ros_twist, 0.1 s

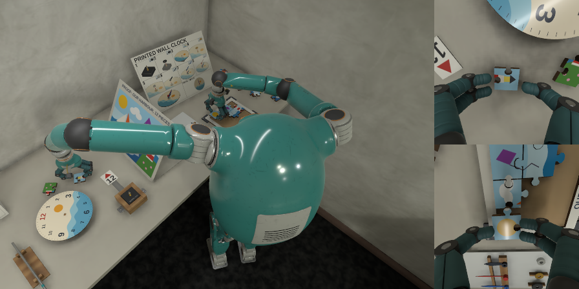R 465 73 35, 1 2 -100, -79 -61 -2, 37, tips 0 -27 130, 12 27 131, -12 27 131. L 206 712 24, 0 -1 -100, -11 99 -1, 45, tips 0 32 130, 12 -31 131, -12 -31 131. Base. Camera -486 329 1077, 58 -17 -80, -20 -98 7

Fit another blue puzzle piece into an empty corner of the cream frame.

right_twist: {linear: {x: 0.002, y: -0.011, z: -0.020}, angular: {x: -0.06, y: 0.08, z: 0.00}}
right_gripper: {position: 0.023}
right_thumb: {thumb_x: 0.000, thumb_y: 0.000, thumb_z: 0.000}
right_index: {index_x: 0.000, index_y: 0.000, index_z: 0.000}
right_middle: {middle_x: 0.000, middle_y: 0.000, middle_z: 0.000}
left_twist: {linear: {x: 0.000, y: 0.000, z: 0.000}, angular: {x: 0.00, y: 0.00, z: 0.00}}
left_gripper: {position: 0.045}
left_thumb: {thumb_x: 0.000, thumb_y: 0.000, thumb_z: 0.000}
left_index: {index_x: 0.000, index_y: 0.000, index_z: 0.000}
left_middle: {middle_x: 0.000, middle_y: 0.000, middle_z: 0.000}
cmd_vel: {linear: {x: 0.000, y: 0.000}, angular: {z: 0.00}}
